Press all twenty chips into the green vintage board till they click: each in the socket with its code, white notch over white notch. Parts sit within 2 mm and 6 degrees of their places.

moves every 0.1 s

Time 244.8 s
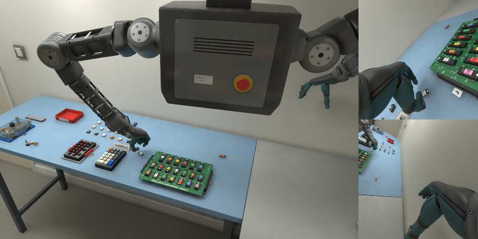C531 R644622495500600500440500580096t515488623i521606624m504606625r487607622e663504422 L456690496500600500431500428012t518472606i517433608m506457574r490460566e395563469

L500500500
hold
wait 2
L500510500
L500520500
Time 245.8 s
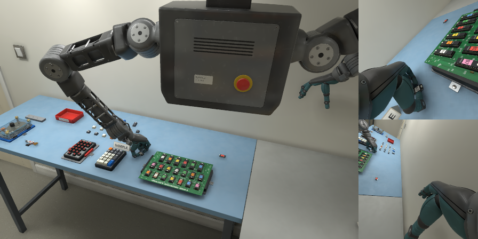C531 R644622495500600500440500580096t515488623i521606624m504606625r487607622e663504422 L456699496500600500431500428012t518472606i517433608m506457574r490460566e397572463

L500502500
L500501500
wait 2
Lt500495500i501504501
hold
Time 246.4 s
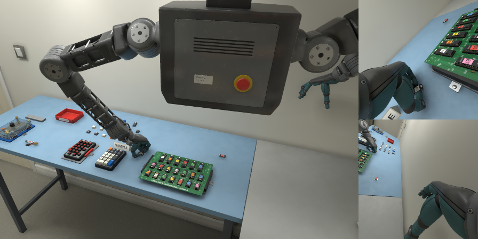C531 R644622495500600500440500580096t515488623i521606624m504606625r487607622e663504422 L456700496501600500431500428007t518469606i518436608m506457574r490460566e397573463

Li501505500
Li500505500
Lt500499500i500505500
Lt500502500i499500500
Lt500501499i500502499m500500499r500500499
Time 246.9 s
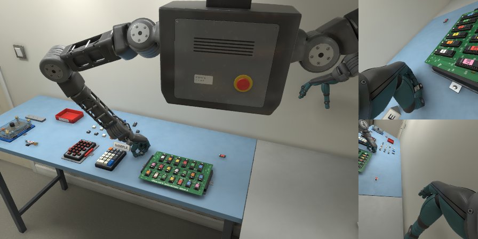C531 R645622495500600500440500580096t515488623i521606624m504606625r487607622e663504422 L456700496501600500431500428005t518468607i518439608m506457574r490460566e397573463

Lt500500499m500500497r500500497
L500497500t500498499i500504499
L500490500m500500497r500500497
L501481497500497500500t500497499i500503499m500500497r500500497
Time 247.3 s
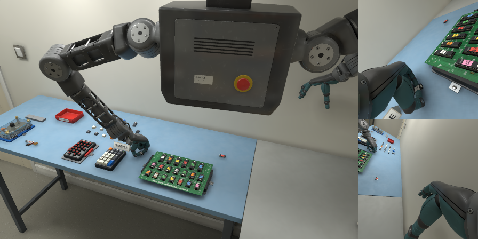C531 R644622495500600500440500580096t515488623i521606624m504606625r487607622e663504422 L456698496500600500431500428004t518468606i518440607m506457571r490460563e396571464

L504474492500490500500m500500497
L509475484500478500500m500500497r500499497
L513481475500466500500
L515489468500459500500m500499498
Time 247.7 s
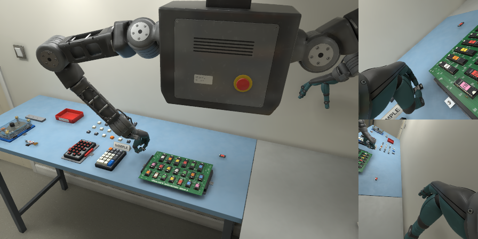C531 R644622495500600500440500580096t515488623i521606624m504606625r487607622e663504422 L459688490501600500456500410004t518467606i518440608m506457567r490459560e395566466

L515495466500456500500
L516499467500456500500e510539459
L516500467500456500500e516542454
L516500468500456501500e523543450
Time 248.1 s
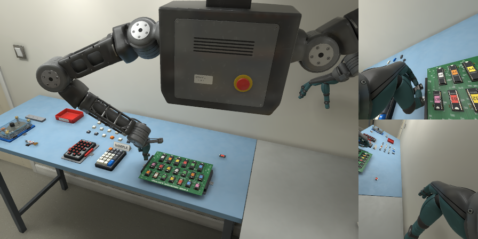C531 R644622495500600500440500580096t515488623i521606624m504606625r487607622e663504422 L467687474501600499527499404004t518467606i518440608m506456566r490459559e402585444

L516500467500456501500
L516502468500456501500
L516504468500456501500
L515505471501460501500e539526456
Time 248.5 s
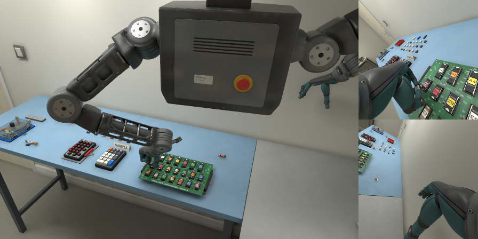C531 R644622495500600500440500580096t515488623i521606624m504606625r487607622e663504422 L473687462501600499574499433004t518467606i518440608m506456566r490459559e413596427

L512506475500467500500
L508505483500477500500
L505503490500486500500
L502502495500493501500
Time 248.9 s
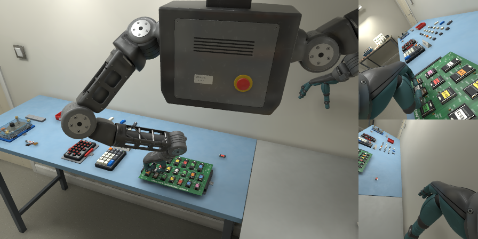C531 R645622495500600500440500580096t515488623i521606624m504606625r487607622e663504422 L477689454501600500594499466004t518467606i518440608m506456566r490459559e425601416

hold
hold
hold
L501500500
hold
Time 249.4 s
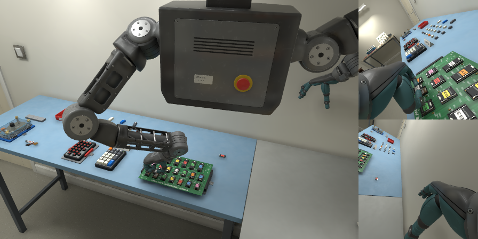C531 R644622495500600500440500580096t515488623i521606624m504606625r487607622e663504422 L477689454500600500594500467004t518467606i518440608m506456566r490459559e426602416

hold
hold
L500504500
L501508499500501499500
L502508499
